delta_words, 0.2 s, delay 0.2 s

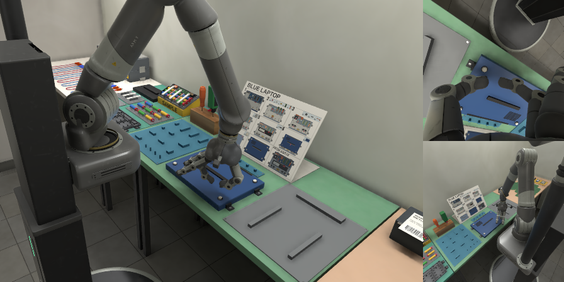R 49 658 930, -13 99 5, -93 -14 34, 18, tips 0 -22 158, 30 125 157, 0 19 160, -30 125 156. Base. Camera 737, 2 47 88, 100 -5 0

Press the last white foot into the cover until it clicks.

R left 19 up 72 away 4 tipnear 2 tipright 5 open 73t500462517i500500499m500541518r500500500 B500500500
